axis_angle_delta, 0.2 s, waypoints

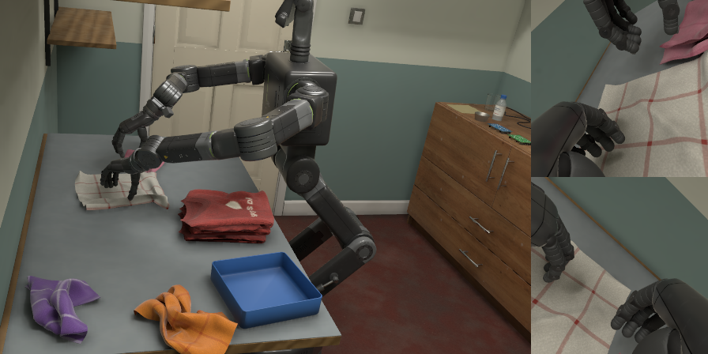R 537 52 88, 3 0 -100, 99 14 3, 36, tips 15 22 125, 21 72 125, 4 72 125, -12 73 122, -28 74 109. L 561 195 29, 12 -14 -98, -63 75 -19, 60, tips 15 -9 124, 21 -84 125, 4 -84 125, -12 -85 121, -27 -87 109. Base. Camera 586 1742 784, -26 -88 -40, -96 23 13

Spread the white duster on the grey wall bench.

right position: 0.0 0.0 0.0; thumb: 0.0 0.0 0.0; index: 0.0 0.0 0.0; middle: 0.0 0.0 0.0; ring: -0.1 0.0 0.0; little: -0.1 0.0 0.1
left position: 0.1 -0.3 -0.4; rotation: -0.04 -0.84 0.54 0.1; gripper: 6.1; thumb: 0.0 0.0 0.0; index: 0.0 0.0 0.0; middle: 0.0 0.0 0.0; ring: 0.0 0.0 0.0; little: 0.0 0.1 0.0
base: 0.0 0.0 0.0
